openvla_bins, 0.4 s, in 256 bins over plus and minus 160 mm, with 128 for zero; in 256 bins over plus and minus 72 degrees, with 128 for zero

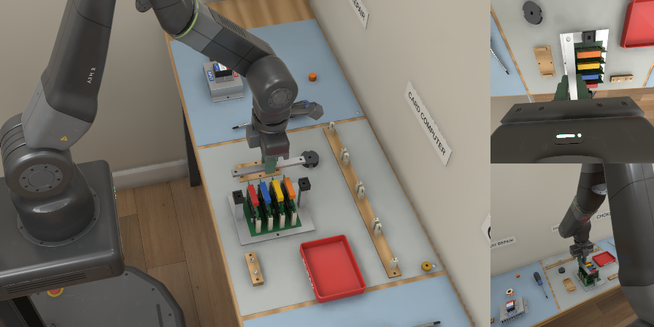R 48 1 1283, -1 63 78, 24 75 -61, 15. Base. Camera 1121, 0 -63 -77

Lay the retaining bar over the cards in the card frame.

133 153 121 128 128 128 0 128 128 128
